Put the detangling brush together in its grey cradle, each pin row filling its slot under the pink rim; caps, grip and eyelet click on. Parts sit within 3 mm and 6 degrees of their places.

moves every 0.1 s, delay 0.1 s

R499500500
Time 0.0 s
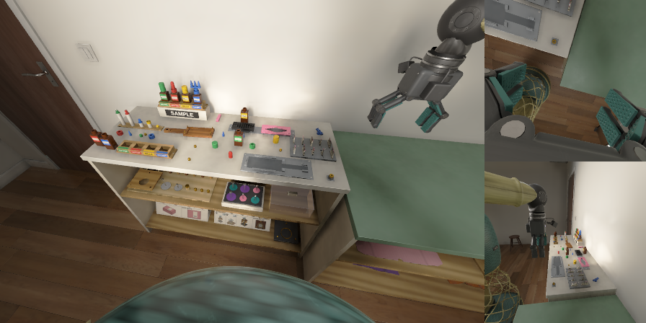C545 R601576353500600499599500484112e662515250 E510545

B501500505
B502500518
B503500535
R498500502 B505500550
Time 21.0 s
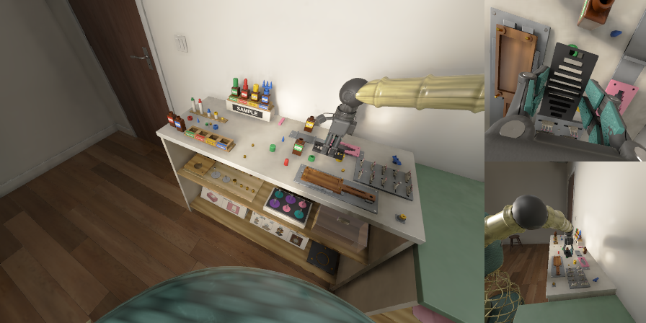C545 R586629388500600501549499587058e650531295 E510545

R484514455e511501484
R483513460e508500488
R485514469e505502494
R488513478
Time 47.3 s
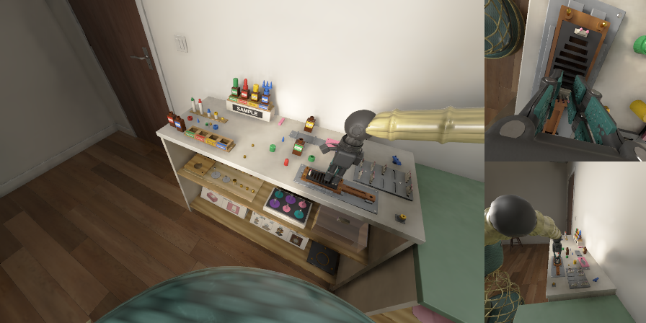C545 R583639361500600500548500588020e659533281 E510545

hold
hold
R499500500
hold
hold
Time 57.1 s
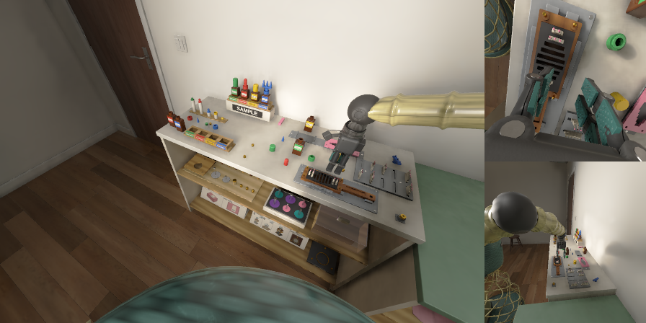C545 R589632370500600500548500588050e658532281 E510545

R544504504e513510481
R540504504e511510484
R531504503e509509488
R523505502
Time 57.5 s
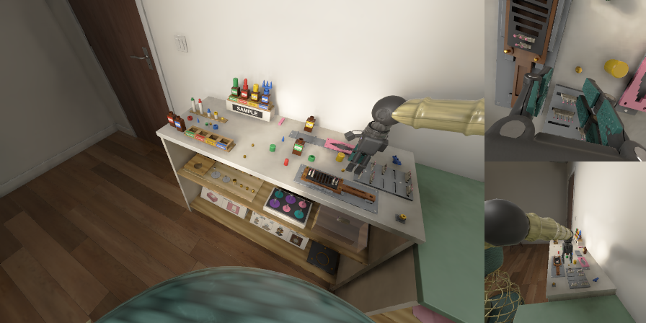C545 R609634372500600500548500588050e665537273 E510545

R514506502
R506506501
hold
hold
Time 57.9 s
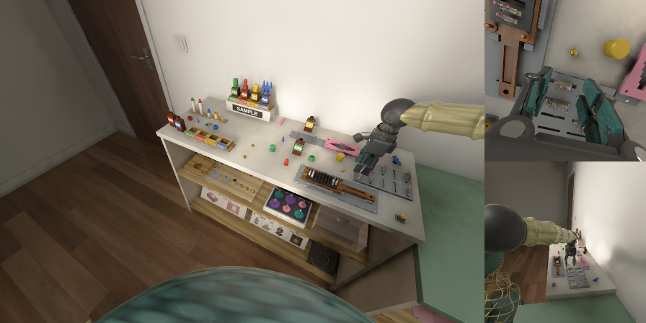C545 R616637373500600500548500588050e667539271 E510545

hold
hold
R499503499
R499506499500501500500
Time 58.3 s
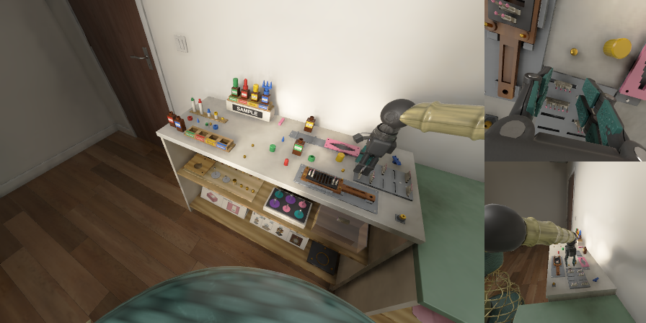C545 R616637373500600500548500588050e667539271 E510545

R499510500
R499513500
R499512500
R500508500
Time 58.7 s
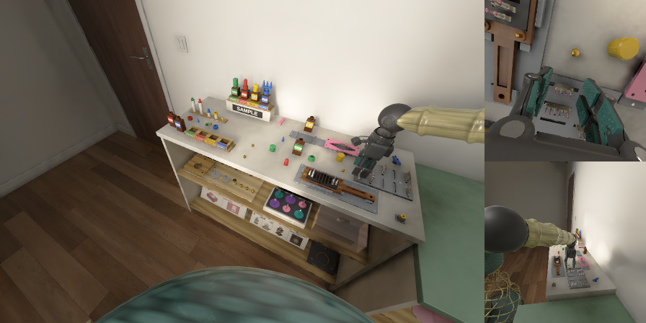C545 R616641373500600500549500587050e667540272 E510545

R500505500
R499503500
hold
R499500500
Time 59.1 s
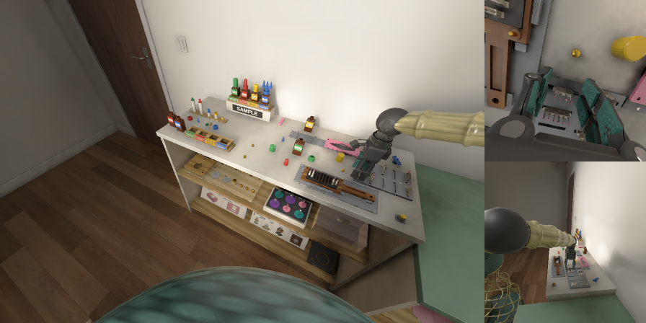C545 R616644373500600500549500587050e666541273 E510545

R499500500500500500472
hold
hold
hold
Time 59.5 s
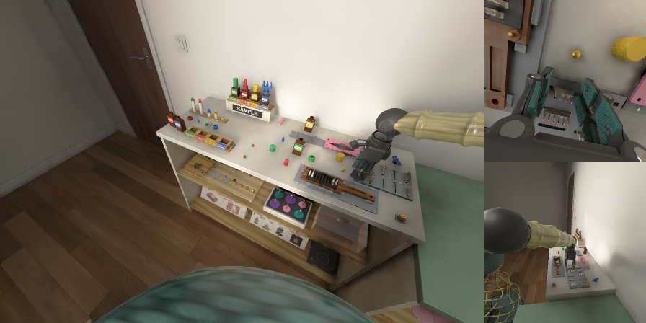C545 R616644373500600500549500587036e666541273 E510545

hold
hold
R500499500500500500491
hold
hold
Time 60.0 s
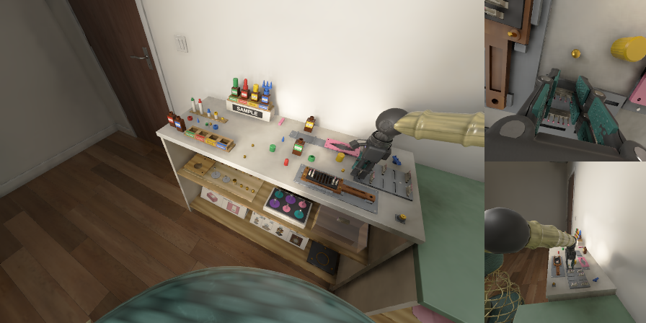C545 R616644373500600500549500587028e666541273 E510545

R499500499
hold
hold
hold
R499494500e501501498
